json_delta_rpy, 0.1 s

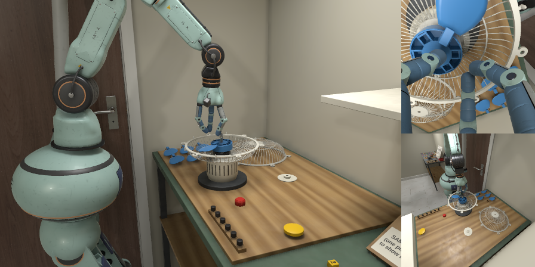R 400 -72 203, -5 9 -100, -53 85 10, 22, tips 0 -38 149, 8 5 147, -8 5 147. Base. Camera 18 -1115 494, 31 91 -27, 94 -33 -3

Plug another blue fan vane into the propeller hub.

{"arm": {"position": {"x": -0.1, "y": 25.8, "z": 2.7}, "rotation": {"roll": 0.0, "pitch": -0.6, "yaw": 4.9}, "grip": 0.11, "thumb": {"thumb_x": 0.0, "thumb_y": 1.8, "thumb_z": -0.2}}}
